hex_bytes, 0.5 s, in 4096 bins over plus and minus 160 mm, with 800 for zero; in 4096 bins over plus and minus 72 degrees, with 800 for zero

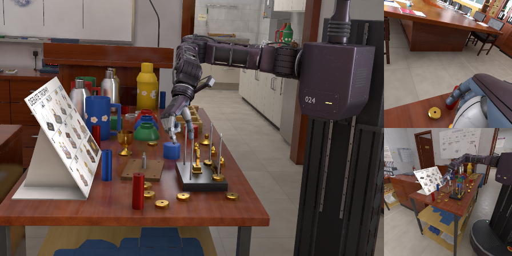R -9 319 1201, 28 93 -24, -68 1 -73, 32, tips 13 8 105, 12 70 105, 5 37 62, -8 34 55, -18 33 50. Base. Camera 1245, 1 23 97, 100 -5 0

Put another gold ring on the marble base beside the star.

7AA870AFC94D80149E987800800800800800800800800800800800800800800800800800800
